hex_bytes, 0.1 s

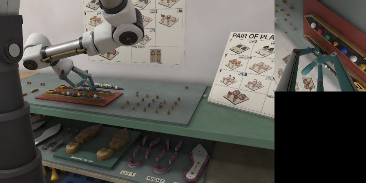R -207 321 1076, 56 71 43, -81 36 46, 33, tips 0 -11 200, -38 -22 123, -12 7 200. Base. Camera 361, -1 30 95, 100 3 0

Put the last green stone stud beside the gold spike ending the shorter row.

808805809800800800E52800800800800800800800800800800800800
